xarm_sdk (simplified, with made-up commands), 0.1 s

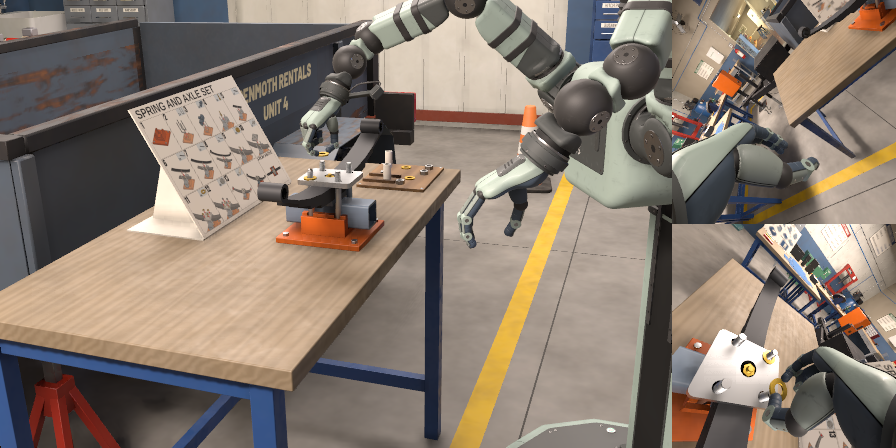R 586 -247 958, -1 2 -100, 86 52 0, 11, tips 15 22 91, 14 54 92, 5 37 54, -8 35 48. L 433 380 998, 0 -1 -100, -97 25 0, 40, tips 37 -22 103, 17 -75 105, 6 -75 107, -11 -74 102. Base. Camera 791 1357 1388, -13 -93 -34, -99 15 -3
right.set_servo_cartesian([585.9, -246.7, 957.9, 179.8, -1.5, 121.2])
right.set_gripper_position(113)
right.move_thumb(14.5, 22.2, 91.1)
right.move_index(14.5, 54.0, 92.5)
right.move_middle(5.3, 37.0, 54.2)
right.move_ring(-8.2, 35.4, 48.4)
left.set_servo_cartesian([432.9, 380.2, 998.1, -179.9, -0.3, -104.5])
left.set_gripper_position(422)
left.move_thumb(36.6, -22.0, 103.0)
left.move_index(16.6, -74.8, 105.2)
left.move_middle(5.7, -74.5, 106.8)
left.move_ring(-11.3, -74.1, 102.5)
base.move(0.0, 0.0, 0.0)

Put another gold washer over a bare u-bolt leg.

right.set_servo_cartesian([586.3, -247.3, 956.0, 179.6, -1.5, 121.0])
right.set_gripper_position(0)
right.move_thumb(14.4, 25.4, 89.6)
right.move_index(15.2, 49.0, 89.8)
right.move_middle(5.2, 37.0, 54.5)
right.move_ring(-8.2, 35.0, 48.8)
left.set_servo_cartesian([433.1, 380.3, 998.0, -179.9, -0.2, -104.5])
left.set_gripper_position(421)
left.move_thumb(36.7, -21.9, 102.9)
left.move_index(16.2, -74.0, 105.1)
left.move_middle(6.0, -73.6, 106.6)
left.move_ring(-11.2, -74.7, 102.5)
base.move(-0.3, 0.0, 0.0)
